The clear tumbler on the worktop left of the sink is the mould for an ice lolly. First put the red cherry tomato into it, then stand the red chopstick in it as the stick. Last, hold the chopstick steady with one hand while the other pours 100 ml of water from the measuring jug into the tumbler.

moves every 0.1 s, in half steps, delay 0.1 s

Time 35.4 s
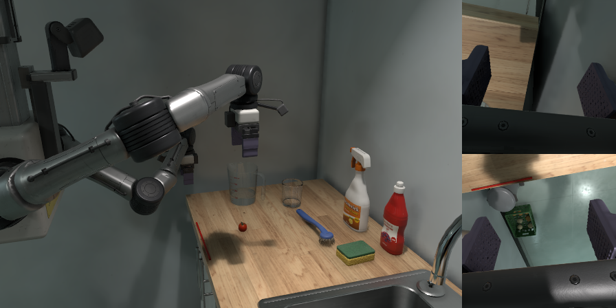C519 R509572487500600500525500403094e462540421 L454643608500600500475500597094e429628537

hold
R500498500 L500498500
R500490500e500490500 L500490500e500490500
R500480500e500480500 L500480500e500480500
R500470500e500468500 L502470501e500468500
R500462500e500462500 L500462500e500462500
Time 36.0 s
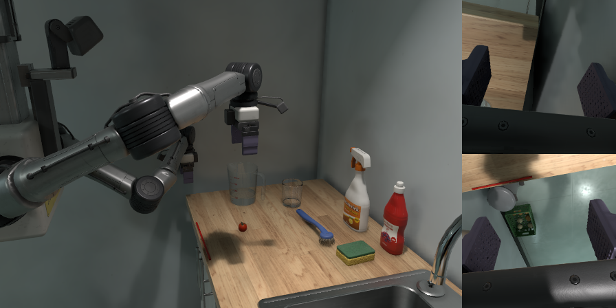C519 R509570487500600500525500403094e462536421 L454640608500600500475500597094e429624537

R500452500e499456502 L500454500e502456501
R500448500e499454502 L500448500e502456501
R500450500e499456502 L500450500e502456501
R500454500e500458500 L500454500e500456500
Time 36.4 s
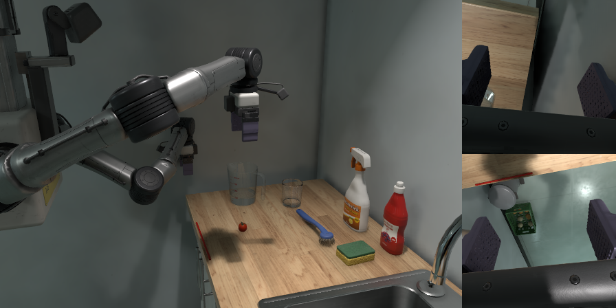C519 R509561487500600500525500403094e462529422 L454632608500600500475500597094e429618537

R500460500e500458500 L500460500e500458500
R500460500e500458500 L500458500e500458500
R500460500e500458500 L500460500e500458500
R500458500e500458500 L500458500e500458500
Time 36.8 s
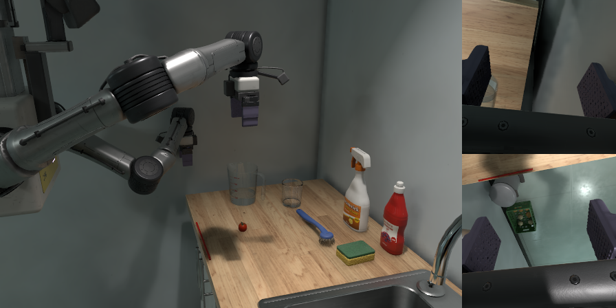C519 R509552487500600500525500403094e462520422 L454623608500600500475500597094e429609537

R500460500e500458500 L500460500e500458500
R500460500e500460500 L500460500e500458500
R500460500e500460500 L500460500e500460500
R500462500e500462500 L500460500e500462500
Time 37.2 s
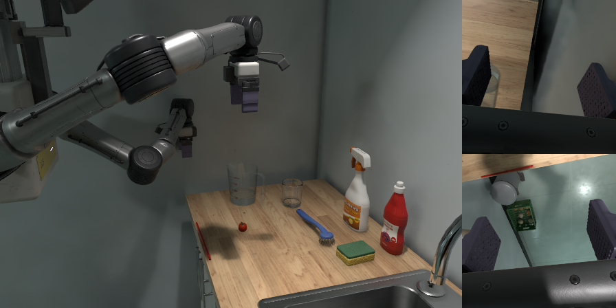C519 R509542487500600500525500403094e462510422 L454613608500600500475500597094e429598537

R500462500e500462500 L500462500e500462500
R500462500e500462500 L500462500e500462500
R500462500e500462500 L500462500e498462499
R500458500e500460500 L500460500e500460500
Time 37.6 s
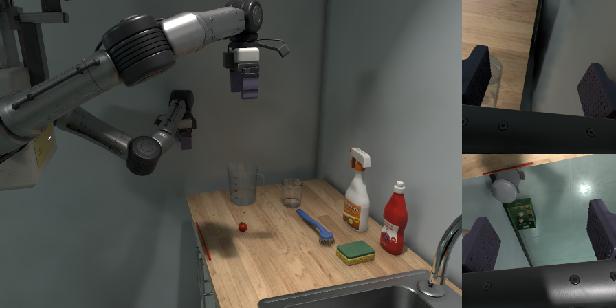C519 R509534487500600500525500403094e462502422 L454605608500600500475500597094e429590537

R500460500e500460500 L500460500e498460499
R500460500e500460500 L500460500e498460499
R500460500e500458500 L500458500e500458500
R500458500e500458500 L500458500e500458500
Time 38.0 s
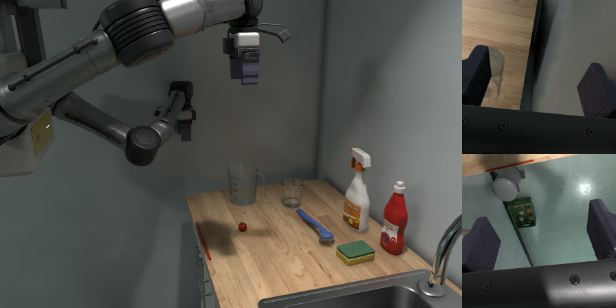C519 R509526487500600500525500403094e462493422 L454596608500600500475500597094e429581537

R500458500e500458500 L500458500e500458500
R500460500e500460500 L500460500e498460499
R500460500e500458500 L500460500e500458500
R500462500e501460498 L500464500e498460499
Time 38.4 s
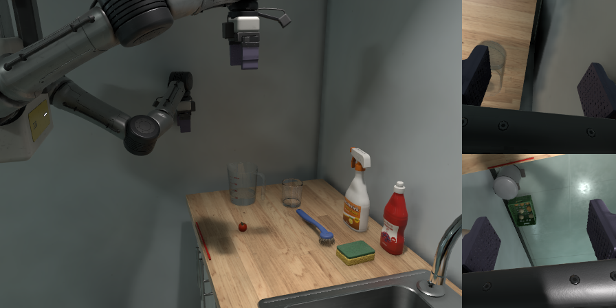C519 R509518487500600500525500403094e462486422 L453589608500600500475500597094e429575537

R500470500e503462497 L500470500e497462497
R501482498e503474497 L500480500e497474497
R501492498
hold
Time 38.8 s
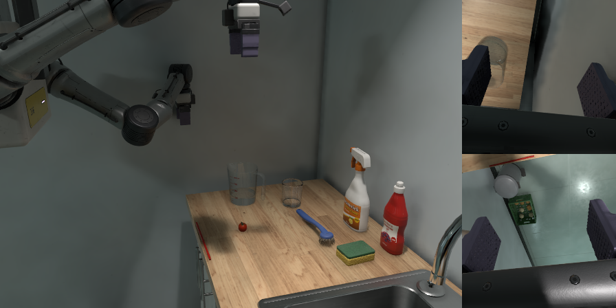C519 R509512487500600500525500403094e462479421 L454582608500600500475500597094e429567537

hold
hold
L500498500
R499500502500500500464 L500500500500500500460
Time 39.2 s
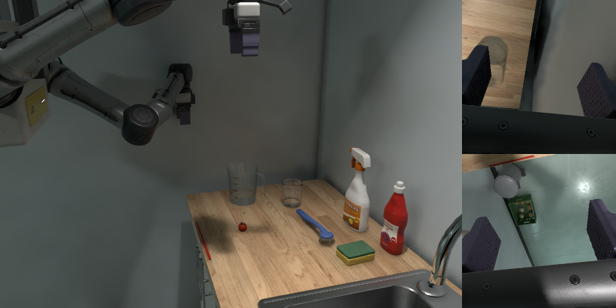C519 R509511487500600500525500403094e462479421 L454582608500600500475500597094e429567537

R494508500500506500500 L516516503503500500460
R484522500500514500500 L535538506506500500460
R477538499500522500500 L552560507510502498500
R472546500501528498500 L562572507513504497500
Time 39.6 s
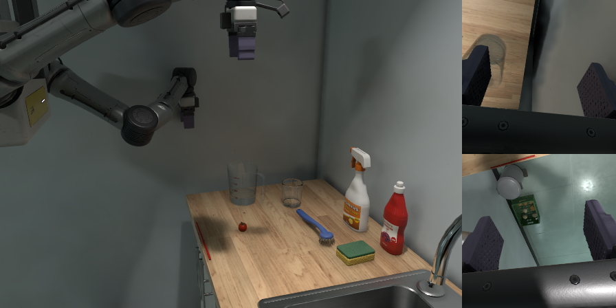C519 R507514487500600500518500402083e462479420 L458587609500600503475497597091e429568536

R466556497500532497500 L566580506514510499460
R463562498498536499500 L565584500515516497460
R460566498500538500500 L559584495515520497466e469546518
R459566499501540498500 L552580488514522499500e457560532
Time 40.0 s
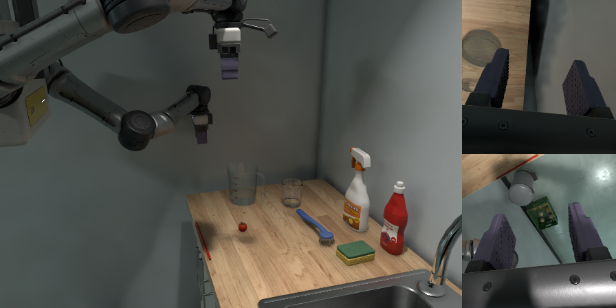C519 R499528487502600500491500400058e462483413 L473606609502599514485487598050e424575538

R459566499501540498500 L538574485513524503500e455558532
R460564498500540500500e499506489 L531568479512526502500e457550526
R460564498498540499500 L522562471512528502500e456548521
R460566498498540499500 L511558465510528503500e458542509
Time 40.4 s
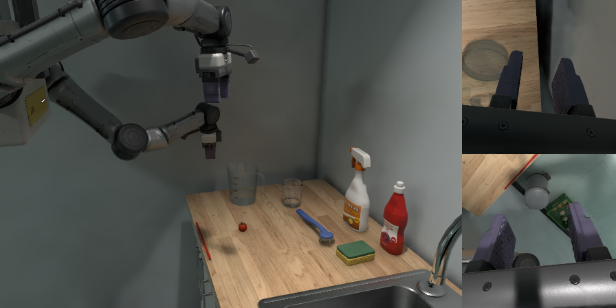C519 R490542486503600499463500407058e462484410 L480621605503598522503478597034e415585544

R459568499500538500500 L502552460508530506500e464534496
R460566498500538500500 L495546456505532507500e460534495
R460566498498540499500 L487540450505532507500e455536488
R457566498498540499500 L478536448506532508500e452536486
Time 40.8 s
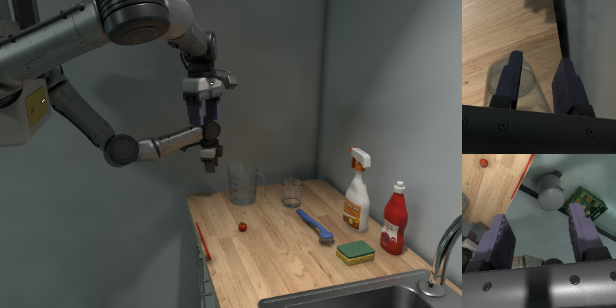C519 R483554486503600498441500419058e463487410 L480630598504597526523474594034e409591544

R459566496498540499500 L472532440505534509500e446538486
R460566498498540499500 L466528438502534510500
R459566499498540499500 L458524436502534510500e440536478
R459564499498538499500 L451518430501534511500e433536486
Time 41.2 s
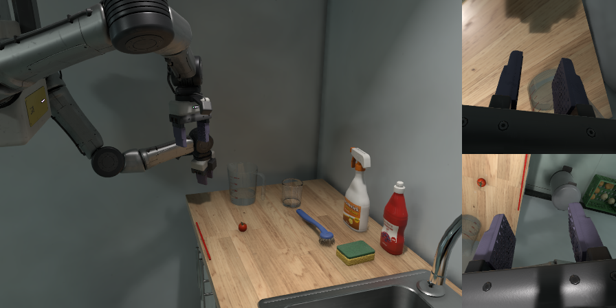C519 R473570486503600496418500442058e465491413 L472637583504596528549474583034e395600539

R460566498498540499500 L444516427498534512500e423538501
R459566499500540500500 L438514424498534512500e423532498
R459566499500540500500 L432510422498534512500e425528481
R459566496498538499500 L429506417495534512500
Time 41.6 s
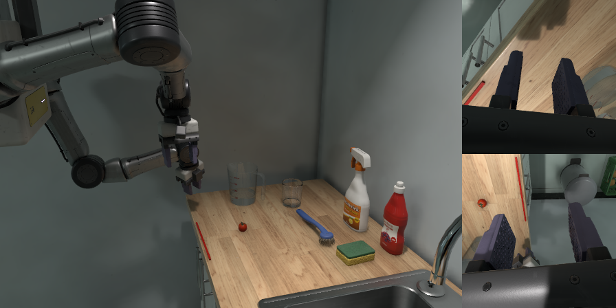C519 R465584485502600494405500468058e468497417 L459639568503596527570479568034e379607537

R460566498498538499500 L427504415495532512500
R460564501498538499500 L425500416495530512500e422516490
R462562499498538499500 L422498416494530510500e422514500
R462560499500536500500e508556512 L420498417492528509500
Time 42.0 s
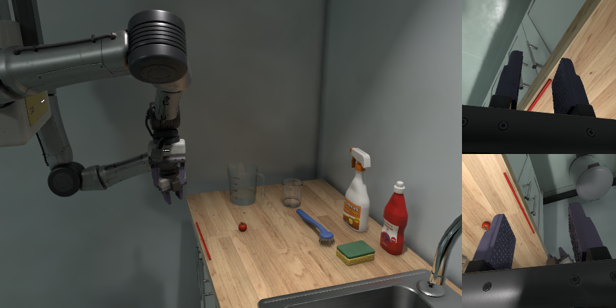C519 R456598485501600493400501494058e470506422 L444639550501597523585487550034e363611534

R463558498499536502500e507574495 L420496417492526509500
R464556496497534500500 L422494416491524508500
R466556500498534499500 L419494419491524508500
R466556500500532500500 L419494419491524508500
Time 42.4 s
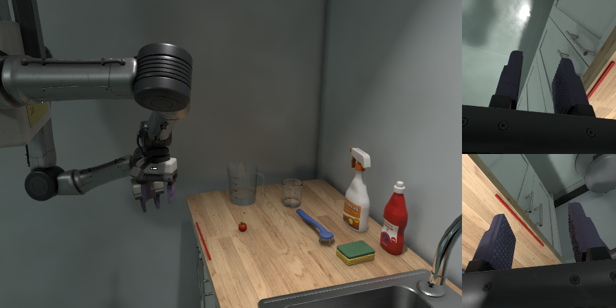C519 R449610485499600492402500520058e471520424 L427638532499598517594495534034e348611528

R466554497500532500500 L419492419489522507500
R467554499500532500500 L420490417488520505500
R467554501500532500500 L419490419488518505500
R466552500499530502500 L419490419488516505500e427476472
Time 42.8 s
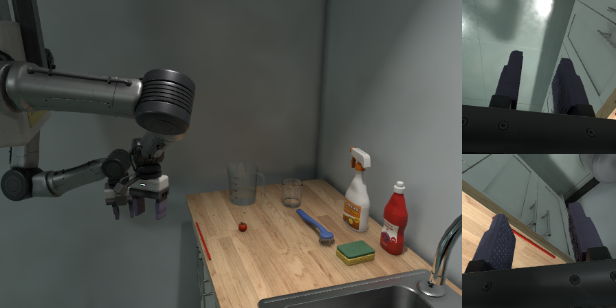C519 R443620485497600492408500539058e471528425 L412637517498599511598500521034e336610525

R467548499497528500500 L422490422489514504500
R472546500498528499500 L428490427489514504500e441482492
R477540499500524500500 L439492439490510502500e455488501
R482532500500518500500 L450494450490508502500e460486498
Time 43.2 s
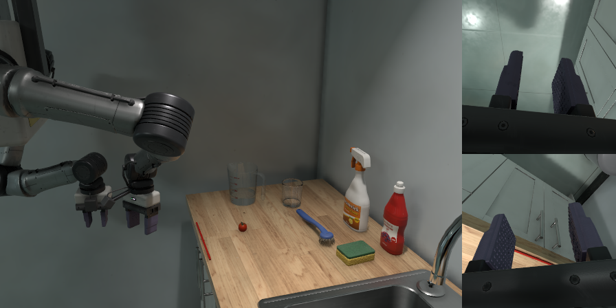C519 R436631485494600492419500559058e469541426 L395634500496600503599504510034e320605521

R488518498500512500500 L469496469
R494508500 L488498487
hold
hold
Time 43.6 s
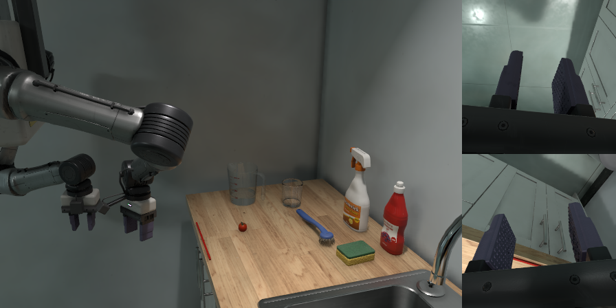C519 R434633485494600492423500563058e468544426 L391634496495600500600505508034e317603520

hold
Le505506512
Le511512527
hold
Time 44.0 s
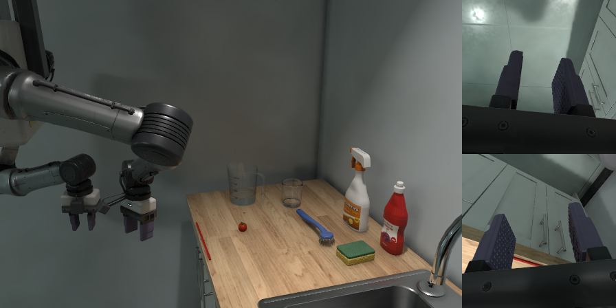C519 R434633484494600492422500563058e468544426 L391634496495600500600505508034e317604521

hold
hold
B502500500
B508500502
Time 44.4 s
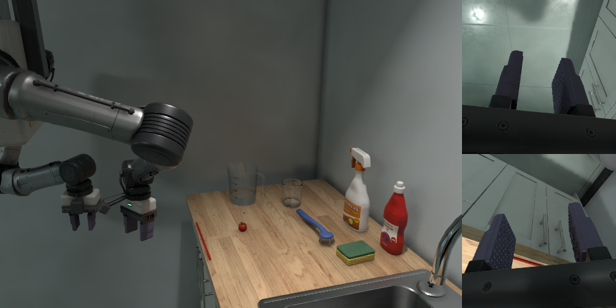C519 R434633484494600492422500563058e468544426 L391634496495600500600505508034e318605524

B518500506
B529500509
B540499512
B549499515
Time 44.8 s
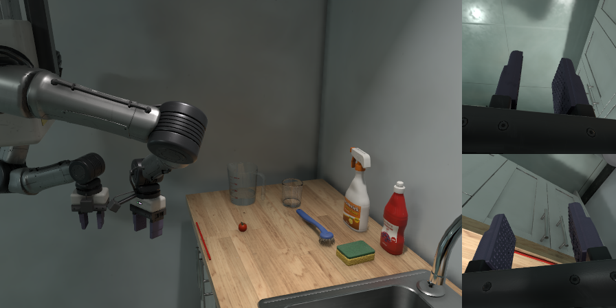C519 R445634489494600492421500561058e480544431 L401634499495600500599505511034e328605525

B557499517
B563498519
L501500501 B567496520
B569495521
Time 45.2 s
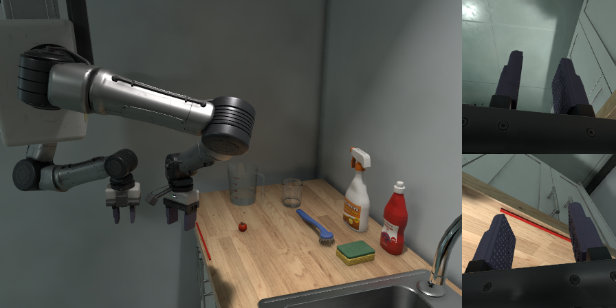C519 R470633500495600492418500557058e508544444 L426634508495600500599505516034e351605530

B569494521
B568493521
B566493520
B561493518
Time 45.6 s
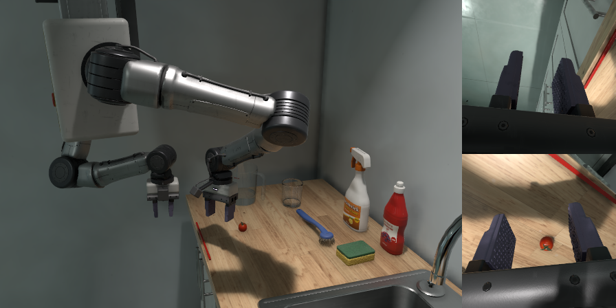C519 R498633511495600491414500552058e539544458 L453634517495600499597505522034e377605534

B554492517
B546492514
B537494511
B526496508
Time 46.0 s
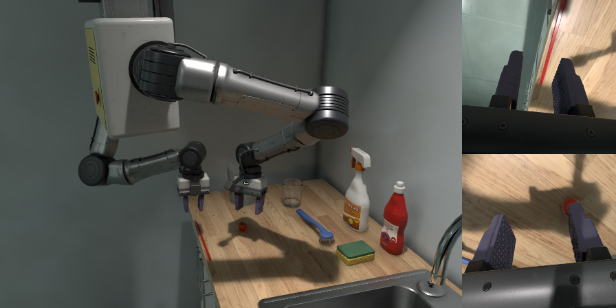C519 R517633520496600491412500548058e560544468 L472634523495600499596505526034e395605537

B516497506
hold
hold
hold
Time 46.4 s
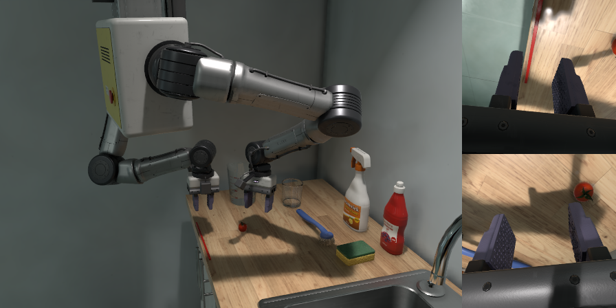C519 R521633522496600491412500547058e565544471 L476634525495600499596505527034e399605538

hold
hold
hold
hold
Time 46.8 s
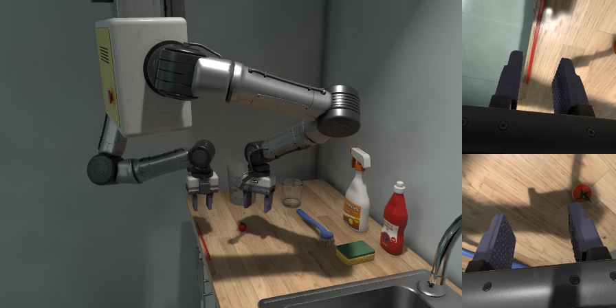C519 R520633522496600491412500547058e564544471 L475634525495600499596505527034e399605538

R488502523 L498502501
R474506547 L498506504
R461512570 L493512508
R460522571500500500487e472532574 L494522505500502500500
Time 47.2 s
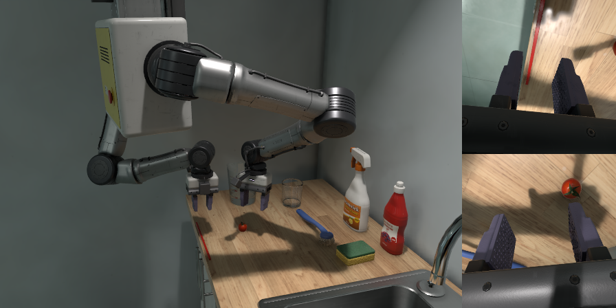C519 R516635530495599491412500547058e562548479 L475635525495600499596505527034e398605539

R464544545e472540554 L499548496
R470566517e471550528 L503574487
R481574492e477550506 L502580483
R490566488e480542498 L503570487
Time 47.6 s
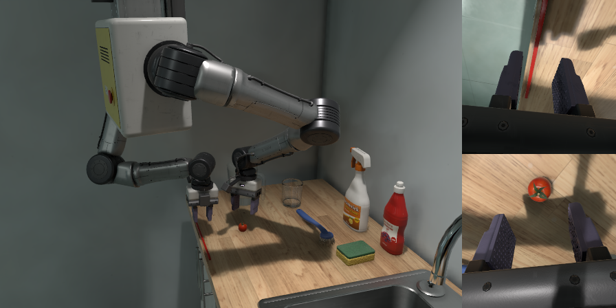C519 R510647535495599491412500547049e556557487 L475648523495600499596505526034e398605540

R495552491e486532496 L503554495
R498540494e489524499 L502540496
R500528497 L500528497
R500518500 L500520500
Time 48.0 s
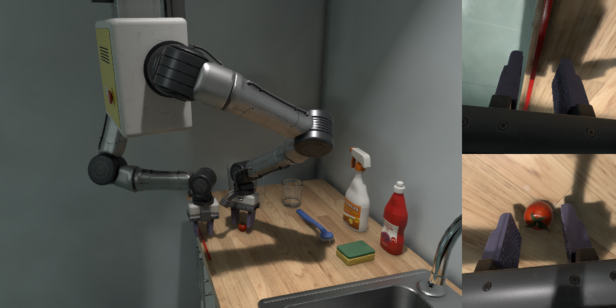C519 R509655534496599491412500547045e554562486 L475657522495600499596505526034e398605541

R500512500 L501514502
R500510500 L500508500
L499504498
hold
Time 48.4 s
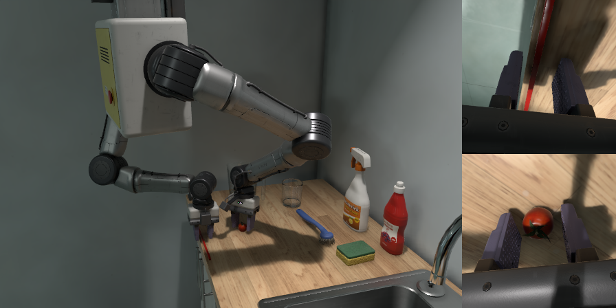C519 R509658534495599491412500547045e553564486 L475660522495600499596505526034e399606542

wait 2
R500502500 L500502500
R500504503501500502497 L501504502500500500497
hold
R500500500500500500500
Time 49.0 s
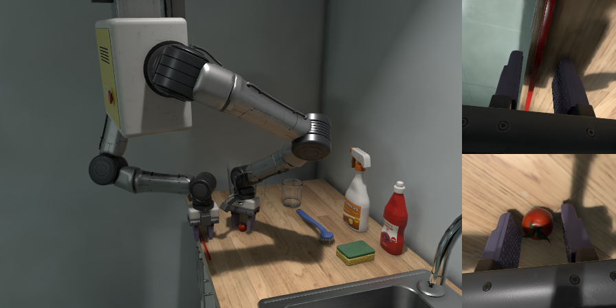C519 R509658534495600492412499547043e553564486 L475660523495600499596505526031e399606542

R500500500500500500497 L498500501500500500497
R500500500
R500500500500500500497 L500500500500500500497
hold
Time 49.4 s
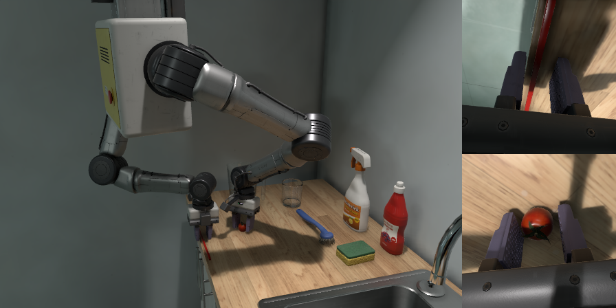C519 R509658534495600492412499547037e553564486 L475660523495600499596505526025e398606542

R500500500500500500497 L502500499500500500497
hold
R500500500500500500497 L500500500500500500497
hold
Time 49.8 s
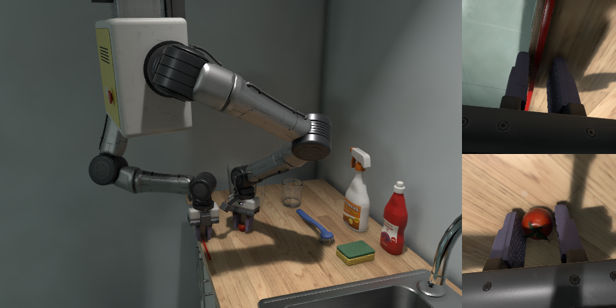C519 R509658534495600492412499547031e553564486 L475660523495600499596505526019e399606542

R500500500500500500497 L500500500500500500497
hold
R500500500500500500497 L500500500500500500497
hold
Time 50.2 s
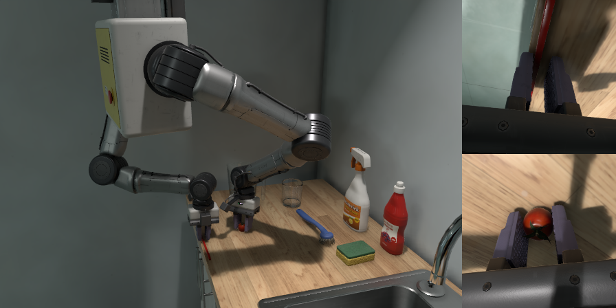C519 R509658534495600492412499547028e553564486 L475660523495600499596505526013e399606542

L500500500500500500497
R500500500500500500497
L500500500500500500497
hold
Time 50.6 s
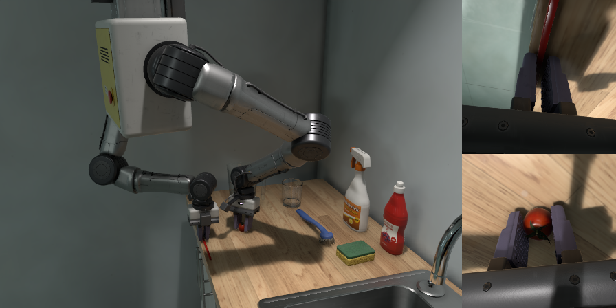C519 R509658534495600492412500547027e553564486 L475660523495600499596505526006e399606542

L500500500500500500497
hold
hold
L500500500500500500507
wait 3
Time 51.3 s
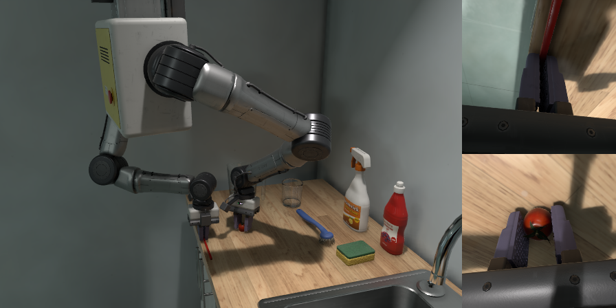C519 R509658534495600492412500547027e553564486 L475660523495600499596505526005e399606542

hold
hold
hold
R500486500 L500486500
R502470499 L498472501
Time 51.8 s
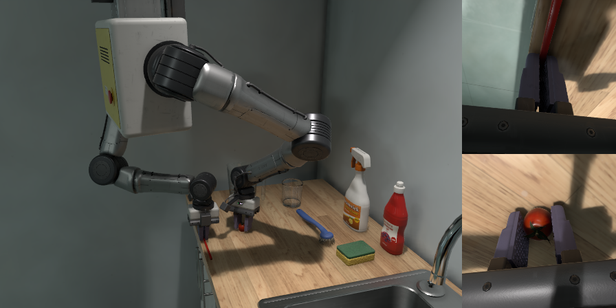C519 R509657534495600492412499547027e553564486 L475659523495600499596505526005e398606542

R506448498500494500500 L498466507503508500500
R512432498502488499500e526448500 L500468513507516502500
R522422508502480499500 L505472522513524503500
R536420519502476499500 L511480527515528503500
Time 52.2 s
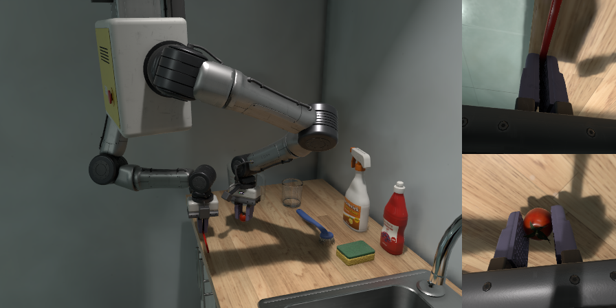C519 R511644534496600492408500540027e558554486 L475652525494600504599505516005e399606544

R547426536502476499500 L518482529518532503500
R556434550503474500500 L526482528518532500500
R562444560503474500500 L534482526517532499500
R565452568503476500500e505450525 L539482525517532499500
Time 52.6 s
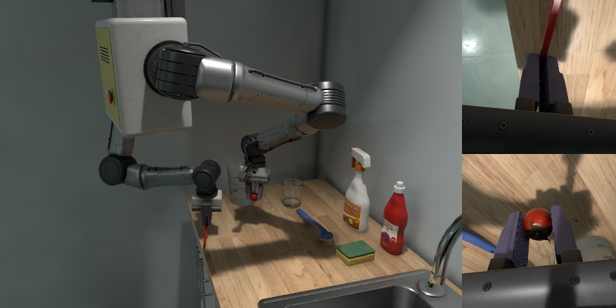C519 R522630544498600494403500522027e561541488 L480649531496598518600505494005e406610551

R568460574503476497500e498460532 L546482522517530499500
R570468577504476499500e494472533 L552482520516530497500
R569476578503476500500 L555482517515530496500
R570482580503476500500 L562482516515530496500
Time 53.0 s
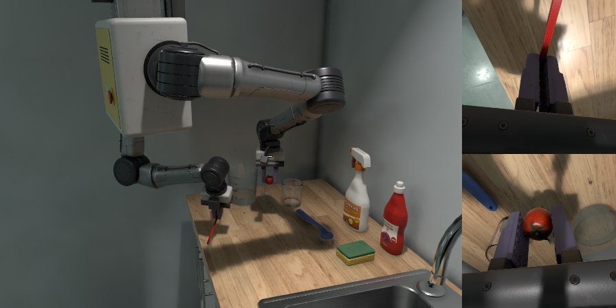C519 R537623559499600495400500505027e560535495 L491645535503595530596505473005e417612557

R568490581504476499500 L568480514516530495500
R566496578504474499500 L574478512515532493500e565502520
R558504571504474499500 L579476508514532491500e565498517
R549512561503474500500 L582478506514532491500
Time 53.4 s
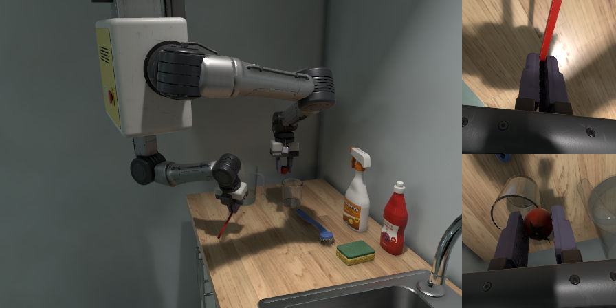C519 R550622576500600498401500487027e555538505 L506641538515591538588505452005e430613562

R538518547503476500500 L579478503514530491500
R528520534504478499500 L572480500511526491500
R514522520504482499500 L563482498509522492500
R508522509502486499500 L552486497508520494500
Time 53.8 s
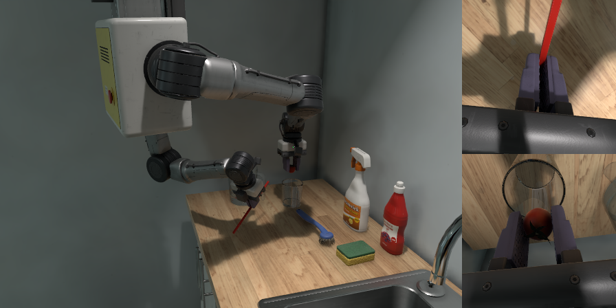C519 R557626583500600500404500472027e550543511 L521636538528586542577505437005e443611565

R503514503500492500500 L532492498503512495500
hold
R500500500
R500500500502500499500
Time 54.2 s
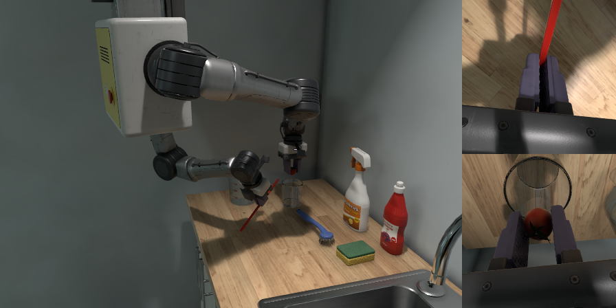C519 R557627584500600500405500468027e549544511 L525635538532585542574505433005e446610566

hold
hold
R502518496
R502536493
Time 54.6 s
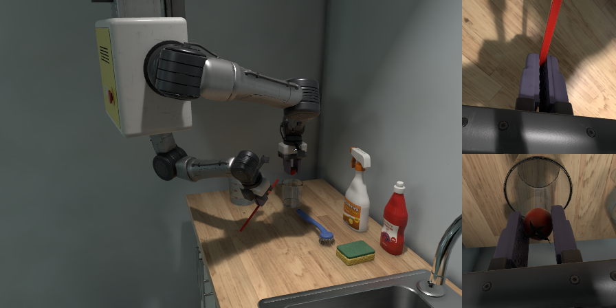C519 R557628584500600501405501468027e549545511 L525635538532585542574505433005e446610566

R499548493
R499544496
R500540497
R502534499
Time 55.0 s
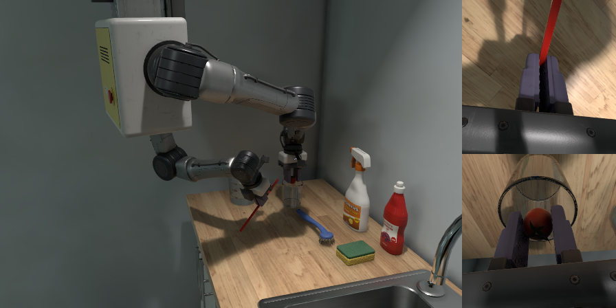C519 R557638582500600500405500468027e546551512 L525635538532585542574505433005e446610566

R500530500
R500522500
R502512499
hold
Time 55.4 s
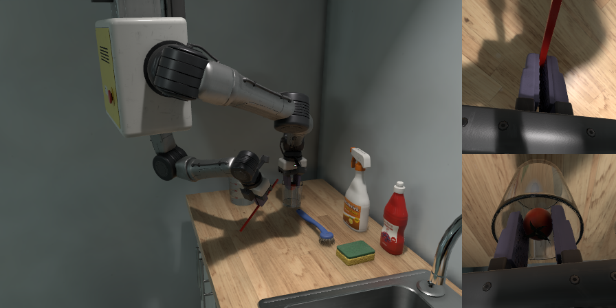C519 R557642582500600500405500468027e543555513 L525635538532585542574505433005e446610566

hold
R500500500
R500500500500500500507
hold
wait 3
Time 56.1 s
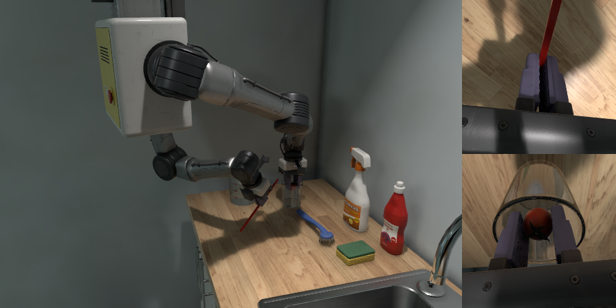C519 R557642582500600500405500468033e543555513 L525635538532585542574505433005e446610566

hold
hold
hold
hold
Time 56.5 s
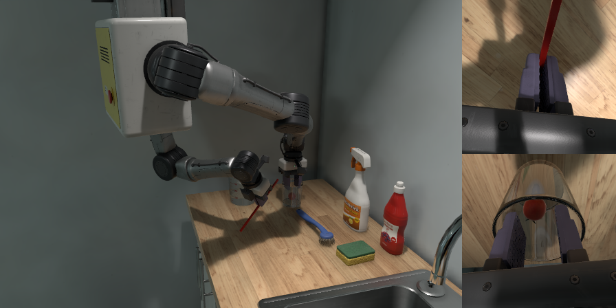C519 R557642582500600500405500468034e543555513 L525635538532585542574505433005e446610566

hold
R500488500500500500497
R500474500
R500454500498498501500 L505498503502500499500
R497442500498494501500 L512496511505498496500
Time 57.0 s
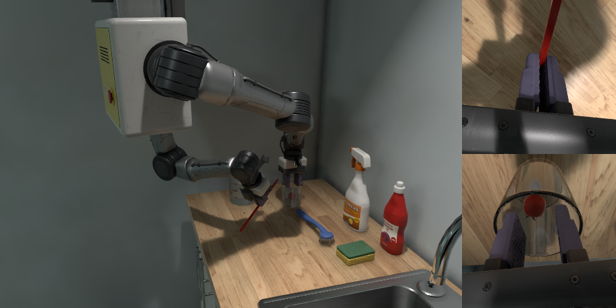C519 R557639582500600500405500468034e546551512 L525635538532585542574505433005e446610567

R486430499497482500500 L531488529514494489500
R472426497496474498500 L549478548523490481500
R462428495496472498500 L555468556530488476500
R454432494496474498527 L550464555530488476500
